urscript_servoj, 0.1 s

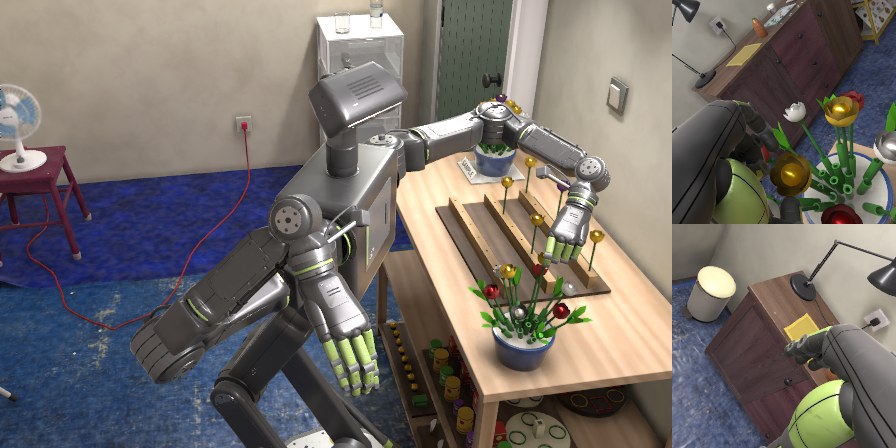R joints 92 112 -33 129 -82 113 -132, 201 -461 433, -1 0 -100, 82 -57 0, 96, tips 15 -12 123, 21 106 124, 4 106 125, -13 107 122, -28 104 102. L joints 96 53 -100 89 143 -71 -70, 440 170 238, -16 -19 -97, 10 97 -21, 28, tips 16 -18 106, 16 -77 108, 6 -43 74, -10 -40 66, -22 -39 59. Torso joints 449. Base. Camera 472 -1177 1149, -31 79 -53, 93 36 -2
servoj([1.5994, 1.9624, -0.5676, 2.2431, -1.4302, 1.9677, -2.3116]) # right
rq_move(0) # right
set_thumb([0.015, -0.012, 0.123]) # right
set_index([0.021, 0.106, 0.124]) # right
set_middle([0.004, 0.106, 0.125]) # right
set_ring([-0.013, 0.107, 0.122]) # right
set_little([-0.028, 0.104, 0.102]) # right
servoj([1.6834, 0.9238, -1.7474, 1.5460, 2.4977, -1.2405, -1.2187]) # left
rq_move(182) # left
set_thumb([0.016, -0.018, 0.106]) # left
set_index([0.016, -0.077, 0.108]) # left
set_middle([0.006, -0.043, 0.074]) # left
set_ring([-0.010, -0.040, 0.066]) # left
set_little([-0.022, -0.039, 0.059]) # left
set_torso([0.449])
set_base([0.000, 0.000, 0.0000])

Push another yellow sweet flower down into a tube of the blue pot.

servoj([1.6839, 0.9480, -1.7453, 1.5711, 2.4931, -1.2412, -1.2162]) # left
set_thumb([0.016, -0.017, 0.107]) # left
set_little([-0.021, -0.039, 0.059]) # left
